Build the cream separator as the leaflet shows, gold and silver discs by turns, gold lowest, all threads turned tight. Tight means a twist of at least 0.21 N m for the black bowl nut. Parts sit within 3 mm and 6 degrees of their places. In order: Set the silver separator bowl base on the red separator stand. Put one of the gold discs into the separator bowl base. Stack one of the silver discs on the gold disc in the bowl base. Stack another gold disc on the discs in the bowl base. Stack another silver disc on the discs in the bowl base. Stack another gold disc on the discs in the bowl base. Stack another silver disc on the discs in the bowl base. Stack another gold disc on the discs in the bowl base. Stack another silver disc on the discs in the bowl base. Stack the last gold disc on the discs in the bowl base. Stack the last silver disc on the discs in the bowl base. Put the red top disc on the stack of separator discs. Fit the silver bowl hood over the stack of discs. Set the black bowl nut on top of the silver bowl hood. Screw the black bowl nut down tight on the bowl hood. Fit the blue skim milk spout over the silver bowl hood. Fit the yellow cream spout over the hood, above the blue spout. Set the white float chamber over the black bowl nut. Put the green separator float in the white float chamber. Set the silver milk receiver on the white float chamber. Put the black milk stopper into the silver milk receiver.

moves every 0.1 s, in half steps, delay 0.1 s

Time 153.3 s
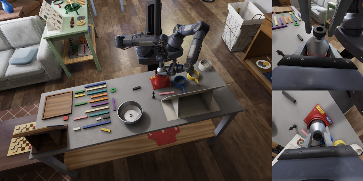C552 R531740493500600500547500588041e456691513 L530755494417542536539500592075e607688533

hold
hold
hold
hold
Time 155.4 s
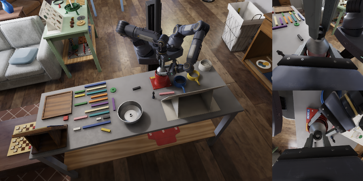C552 R531741493500600500534500406030e461672528 L530755494417542536540500592075e606688533

R500502503500612500500
R500502503500610500500
R500500503500612500500e512486514
R500500503500612500500
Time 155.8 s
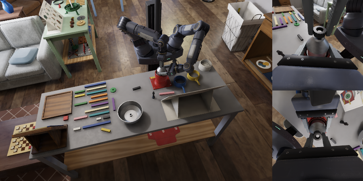C552 R531741493500600500455500411030e465667532 L530755494417542536540500592075e607688533

R500500503500610500500
R500500503500612500500
R500500503500614500500
R500500503500612500500
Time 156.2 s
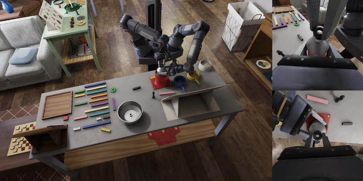C552 R531741493500600500404500473030e468664536 L530755494417542536540500592075e607688533

R500500503500612500500e511492509
R500500503500610500500
R500500503500612500500
R500500503500610500500
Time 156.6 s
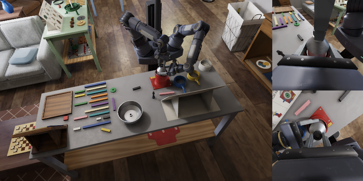C552 R531741493500600500414500552030e470662539 L530755494417542536540500592075e607688533

R500500503500612500500
R500500503500612500500e512496506
R500500503500612500500
R500500503500612500500
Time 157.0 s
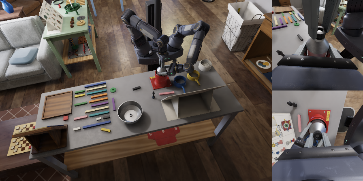C552 R531741493500600500479500598030e473660541 L530755494417542536540500592075e607688533

R500500503500604500500
R500498503500566500500
hold
R500498503500504500500
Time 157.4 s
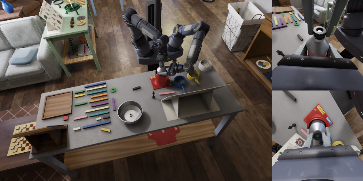C552 R531741493500600500546500589030e475659544 L530755494417542536540500592075e606688533

hold
R501498502500500500511
hold
hold
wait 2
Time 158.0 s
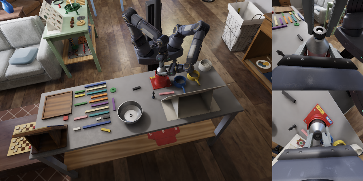C552 R531741493500600500547500588030e475659544 L530755494417542536540500592075e607688533

hold
R500500503498492501500
R500500503498456501500
R500498503500418500500
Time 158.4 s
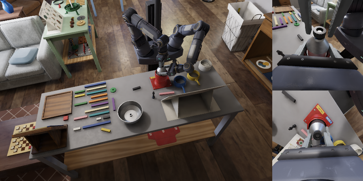C552 R531741493500600500546500589041e475659544 L530755494417542536539500592075e607688533

R498500501501398502500e487510482
R498500501500392500500
R498500501500394500500
R500498503500394500500
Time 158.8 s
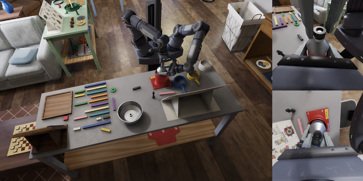C552 R531741493500600500479500598041e473660541 L530755494417542536539500592075e607688533

R501498502501392502500
R501498502500392500500
R501500502500394500500e486514483
R500500503500392500500
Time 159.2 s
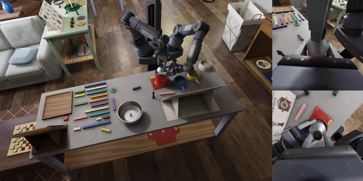C552 R531741493500600500417500555041e471662539 L530755494417542536539500592075e607688533

R500500503500394500500
R501498502500392500500
R500498503500394500500
R500498503500392500500e485516479
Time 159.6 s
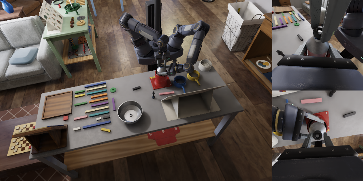C552 R531741493500600500402500480041e468664536 L530755494417542536539500592075e607688533

R500498503498394501500
R500500500500394500500
R501500502500392500500
R500500503500392500500e487522478
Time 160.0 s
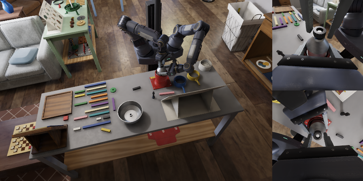C552 R531741493500600500445500417041e465667533 L530755494417542536539500592075e607688533

R500498503498390501500
R500498500498394501500
R501498502500392500500
R500500503500394500500e488526472
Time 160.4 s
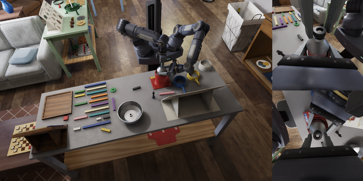C552 R531741493500600499521500402041e462671529 L530755494417542536539500592075e607688533

R500500503500394500500
R501500502500394500500
R501498502500392500500e492532474
R500498503498392501500
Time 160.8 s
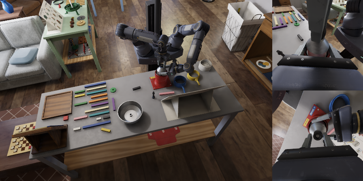C552 R531741493500600500584500445041e459676524 L530755494417542536539500592075e607688533

R500498503498392501500
R500500503500392500500e492536471
R501500502500394500500
R501500502500394500500
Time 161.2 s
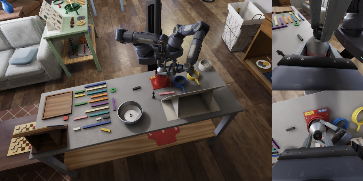C552 R531741493500600500598500521041e457683519 L530755494417542536539500592075e607688533

R500498503500394500500e498536472
R500498503500400500500
R500500503500434500500
hold
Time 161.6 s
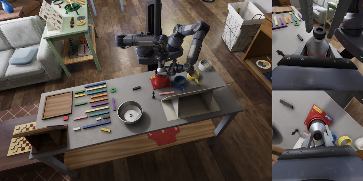C552 R531741493500600500557500582041e456690514 L530755494417542536539500592075e607688533

R501498502
R501498502500500500460
hold
hold
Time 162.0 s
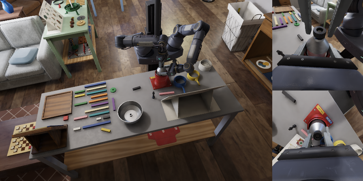C552 R531741493500600500547500588041e456691513 L530755494417542536539500592075e607688533

hold
hold
hold
R500498503498504501500
R500500503500516500500
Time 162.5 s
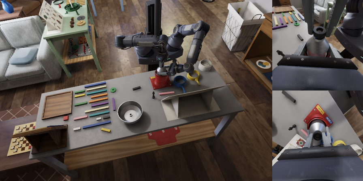C552 R531741493500600500547500588030e456691513 L530755494417542536539500592075e607688533

R501502502500534500500
R501502502500566500500e504484509
R501502502500596500500
R500502503500610500500
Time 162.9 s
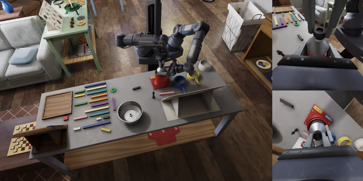C552 R531741493500600500568500573030e456688515 L530755494417542536539500592075e607688533

R500502503500612500500e507468524
R500502503500612500500
R500502503500614500500
R500502503500612500500e512472521
